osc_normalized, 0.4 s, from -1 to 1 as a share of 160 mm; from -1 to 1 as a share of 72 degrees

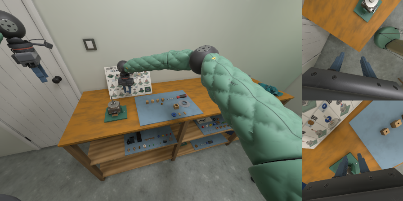R 828 257 992, 0 0 -100, -11 -99 0, 30. L 572 581 1232, 0 0 -100, -77 -64 0, 50. Camera 149 15 1461, 78 5 -63, 7 -100 1

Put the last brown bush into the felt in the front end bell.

[0.298, -0.550, -0.104, 0.000, 0.002, 0.000, 0.46, -0.001, -0.002, 0.001, 0.000, 0.000, 0.000, 0.10]
